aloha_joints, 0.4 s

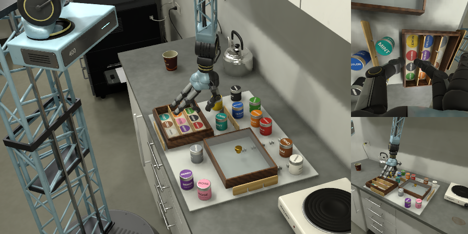R joints -27 71 19 108 -64 21 -121, 428 364 120, -10 -8 -99, -77 -63 13, 21, tips 0 -23 176, 30 124 158, 0 21 178, -30 121 160. Torso joints 917. Base. Camera 1079 -1110 1204, -39 72 -57, 91 41 -10
[-0.476, 1.239, 0.335, 1.886, -1.111, 0.365, -2.117, 0.14, 0.000, -0.023, 0.176, 0.030, 0.124, 0.158, 0.000, 0.021, 0.178, -0.030, 0.121, 0.160, 0.917, 0.000, 0.000, 0.000]

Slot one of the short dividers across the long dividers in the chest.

[-0.338, 1.305, 0.447, 1.697, -1.033, 0.532, -2.351, 0.14, 0.000, -0.023, 0.176, 0.030, 0.126, 0.156, 0.000, 0.021, 0.178, -0.030, 0.126, 0.157, 0.917, 0.000, 0.000, 0.000]
